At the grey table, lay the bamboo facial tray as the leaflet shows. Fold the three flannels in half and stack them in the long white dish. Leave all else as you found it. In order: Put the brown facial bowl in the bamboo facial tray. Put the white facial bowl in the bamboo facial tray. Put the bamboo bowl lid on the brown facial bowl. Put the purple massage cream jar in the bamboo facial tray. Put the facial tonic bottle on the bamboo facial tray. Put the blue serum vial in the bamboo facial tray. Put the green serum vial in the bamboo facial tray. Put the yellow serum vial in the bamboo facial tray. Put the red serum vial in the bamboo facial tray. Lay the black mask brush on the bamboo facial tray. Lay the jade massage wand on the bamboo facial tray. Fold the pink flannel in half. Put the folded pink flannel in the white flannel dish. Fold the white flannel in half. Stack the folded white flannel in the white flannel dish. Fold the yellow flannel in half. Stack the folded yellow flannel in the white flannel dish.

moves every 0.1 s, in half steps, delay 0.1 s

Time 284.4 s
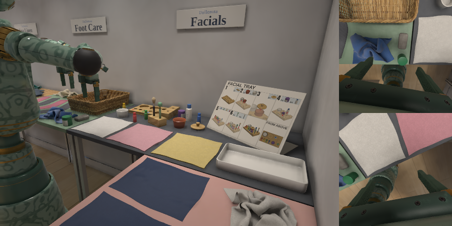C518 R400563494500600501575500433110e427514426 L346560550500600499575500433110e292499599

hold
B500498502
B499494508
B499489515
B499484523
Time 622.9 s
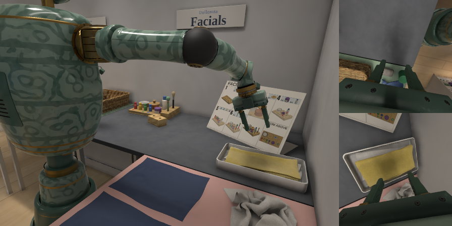C518 R575570425530594483581465453061e514501379 L387569530500600500450500413049e317522545

R418480542508500515500
R414484542508500515500e493504491
R414486542508500515500e493504493
R414488542508500515500e498502498
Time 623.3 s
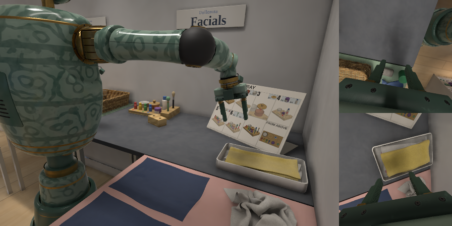C518 R557566435522597489584476451067e513502376 L387569530500600500450500413049e317523545

R414490542506500515500e500498504
R412494543506500515503e505498509
R414494542508500515500e505498509
R414496542508500513500e505498511
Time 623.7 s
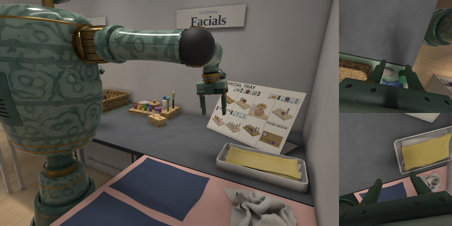C518 R538564444512599494586487451070e513501376 L387569530500600500450500413049e317522545

R414498542506500513500e510498517
R416498540506500513500
R428498535505500511500
R443498527505500509500
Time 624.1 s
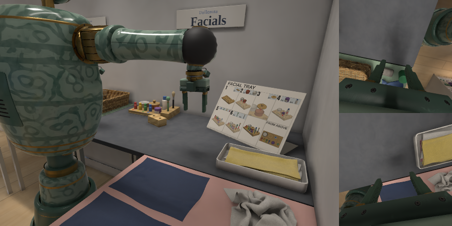C518 R521563452504600499587496450070e515501380 L387569530500600500450500413049e317522545

R462500519503500508500
R477500511
hold
R496500500
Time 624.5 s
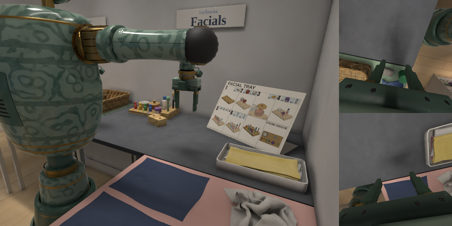C518 R515563455501600500587499450070e516500382 L388569530500600500450500413049e317522545

hold
hold
hold
hold
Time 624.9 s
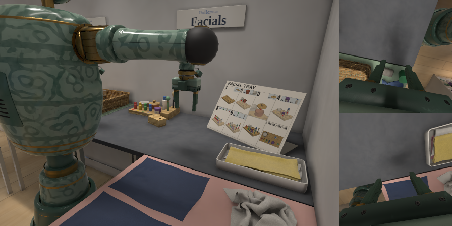C518 R515563455501600500587499450070e516500382 L387569530500600500450500413049e317522545

hold
hold
hold
hold
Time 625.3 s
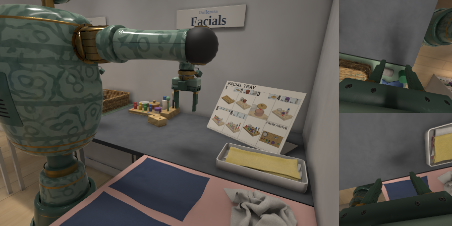C518 R515563455501600500587499450070e516500382 L387569530500600500450500413049e317522545

done
